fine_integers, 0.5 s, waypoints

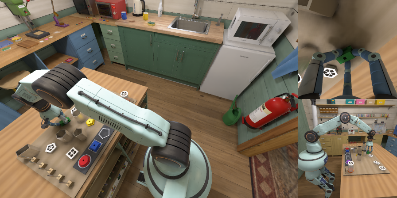R 624 51 30, 0 0 -100, 99 14 0, 30, tips 0 -23 147, 19 11 147, -20 13 147. Base. Camera 1 141 669, 24 -57 -78, -92 -39 0
62428,5083,3000,20626,23670,-19,3025,0,-2287,14680,1936,1119,14659,-2048,1277,14711,0,0,0

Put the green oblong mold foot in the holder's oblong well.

62376,5062,7355,20630,23675,-27,770,0,-1412,14230,811,468,14105,-880,497,14091,2,16,0
